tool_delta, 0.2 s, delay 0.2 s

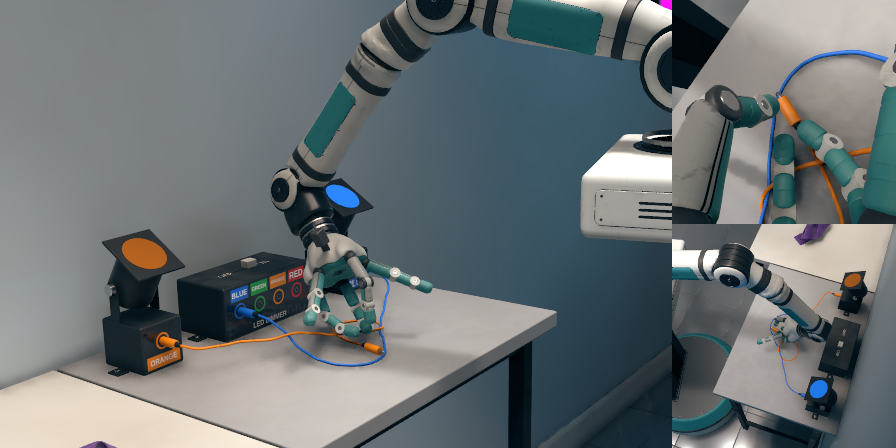R 25 504 1473, 40 72 -57, -41 69 59, 23, tips 0 -20 147, 109 -35 133, 11 16 147, -11 16 147, -113 -37 129. Base. Camera 1399, -1 23 97, 100 3 0

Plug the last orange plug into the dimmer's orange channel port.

R498512521500498498499t500501499i504499496m500500500r500500500l500500500 B500500500
